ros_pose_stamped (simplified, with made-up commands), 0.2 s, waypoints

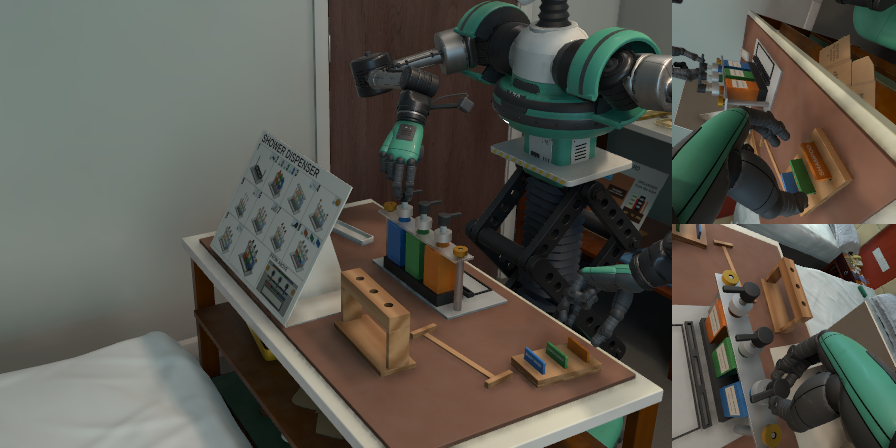R 449 88 1012, 2 -8 -100, 71 70 -5, 15, tips 15 30 124, 25 60 125, 5 61 125, -10 43 56, -22 42 51. L 366 522 899, 56 -5 -83, 9 100 0, 63, tips 15 -8 124, 24 -86 125, 7 -86 125, -10 -40 66, -21 -39 59. Base. Camera 1292 1424 1627, -42 -82 -40, -89 46 -1
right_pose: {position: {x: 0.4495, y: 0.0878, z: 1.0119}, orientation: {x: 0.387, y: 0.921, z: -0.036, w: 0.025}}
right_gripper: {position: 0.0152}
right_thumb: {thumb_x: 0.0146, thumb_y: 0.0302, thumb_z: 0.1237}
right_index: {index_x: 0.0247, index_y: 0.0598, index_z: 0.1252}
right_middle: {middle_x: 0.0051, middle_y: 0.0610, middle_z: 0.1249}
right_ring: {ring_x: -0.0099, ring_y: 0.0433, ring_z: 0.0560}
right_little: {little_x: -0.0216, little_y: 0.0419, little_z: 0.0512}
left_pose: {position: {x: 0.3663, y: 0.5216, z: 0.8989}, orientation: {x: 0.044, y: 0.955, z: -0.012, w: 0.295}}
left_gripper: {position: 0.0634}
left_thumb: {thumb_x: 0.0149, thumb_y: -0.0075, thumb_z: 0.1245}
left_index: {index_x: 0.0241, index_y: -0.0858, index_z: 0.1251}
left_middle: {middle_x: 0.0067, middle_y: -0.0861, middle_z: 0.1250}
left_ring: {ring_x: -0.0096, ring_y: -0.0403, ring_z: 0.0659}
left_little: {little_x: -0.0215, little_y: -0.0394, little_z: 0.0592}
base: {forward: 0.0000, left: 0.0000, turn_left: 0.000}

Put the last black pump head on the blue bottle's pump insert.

right_pose: {position: {x: 0.4493, y: 0.0882, z: 1.0137}, orientation: {x: 0.386, y: 0.921, z: -0.035, w: 0.025}}
right_gripper: {position: 0.0001}
right_thumb: {thumb_x: 0.0167, thumb_y: 0.0500, thumb_z: 0.1178}
right_index: {index_x: 0.0220, index_y: 0.0497, index_z: 0.1222}
right_middle: {middle_x: 0.0052, middle_y: 0.0510, middle_z: 0.1208}
right_ring: {ring_x: -0.0101, ring_y: 0.0429, ring_z: 0.0560}
right_little: {little_x: -0.0214, little_y: 0.0415, little_z: 0.0509}
left_pose: {position: {x: 0.3659, y: 0.5217, z: 0.8989}, orientation: {x: 0.044, y: 0.954, z: -0.012, w: 0.295}}
left_gripper: {position: 0.0637}
left_thumb: {thumb_x: 0.0150, thumb_y: -0.0073, thumb_z: 0.1244}
left_index: {index_x: 0.0241, index_y: -0.0860, index_z: 0.1251}
left_middle: {middle_x: 0.0066, middle_y: -0.0862, middle_z: 0.1250}
left_ring: {ring_x: -0.0097, ring_y: -0.0404, ring_z: 0.0652}
left_little: {little_x: -0.0212, little_y: -0.0393, little_z: 0.0586}
base: {forward: -0.0001, left: -0.0002, turn_left: 0.000}
